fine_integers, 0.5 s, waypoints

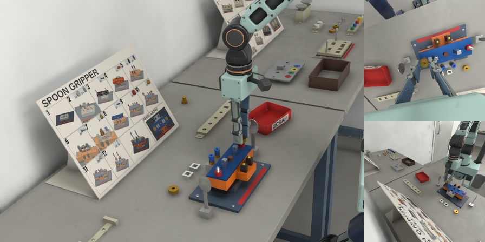R 407 -9 115, 0 0 -100, 22 98 0, 25. Base. Camera 122 1139 814, 32 -82 -48, -94 -32 -8
40704,-895,11467,-3423,-31225,42,2487,0,0,0

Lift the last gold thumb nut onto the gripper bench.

40703,-894,11471,13303,-28394,-33,1528,-7,6,0
